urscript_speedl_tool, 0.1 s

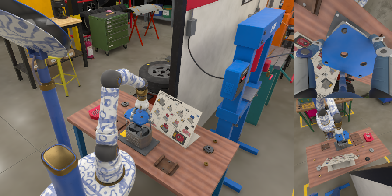R -27 884 1097, 1 100 0, -79 1 62, 127, tips 0 -60 150, 70 37 147, -67 36 148. Base. Camera 1124, 0 55 83, 100 0 0

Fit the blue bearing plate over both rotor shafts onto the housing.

speedl(in_tool([-0.003, -0.009, 0.041, 0.00, 0.00, 0.00]), a=5)
rq_move(54)
set_thumb([0.000, 0.000, 0.000])
set_index([0.000, 0.000, 0.000])
set_middle([0.000, 0.000, 0.000])
set_base([0.000, 0.000, 0.00])
